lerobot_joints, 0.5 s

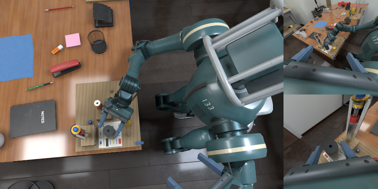R joints 51 15 -49 114 -138 75 18, 477 72 126, 50 65 -58, 80 -60 1, 65. L joints 37 79 38 130 -48 89 -11, 247 248 378, 53 -68 -51, -85 -39 -36, 110. Torso joints 251. Base. Camera 371 208 952, -5 -31 -95, -99 13 1
{"right_j1.pos": 51.0, "right_j2.pos": 15.2, "right_j3.pos": -49.0, "right_j4.pos": 114.5, "right_j5.pos": -138.4, "right_j6.pos": 75.2, "right_j7.pos": 18.0, "right_grip.pos": 59, "left_j1.pos": 37.0, "left_j2.pos": 79.0, "left_j3.pos": 37.6, "left_j4.pos": 130.3, "left_j5.pos": -47.6, "left_j6.pos": 89.0, "left_j7.pos": -11.4, "left_grip.pos": 100, "t1.pos": 250.9, "forward.pos": 0.0, "left.pos": 0.0, "turn_left.pos": 0.0}

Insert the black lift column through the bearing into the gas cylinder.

{"right_j1.pos": 49.0, "right_j2.pos": 14.6, "right_j3.pos": -50.9, "right_j4.pos": 111.8, "right_j5.pos": -140.8, "right_j6.pos": 71.6, "right_j7.pos": 16.8, "right_grip.pos": 59, "left_j1.pos": 37.0, "left_j2.pos": 79.0, "left_j3.pos": 37.7, "left_j4.pos": 130.3, "left_j5.pos": -47.6, "left_j6.pos": 89.0, "left_j7.pos": -11.4, "left_grip.pos": 100, "t1.pos": 250.9, "forward.pos": -0.1, "left.pos": 0.1, "turn_left.pos": 0.0}
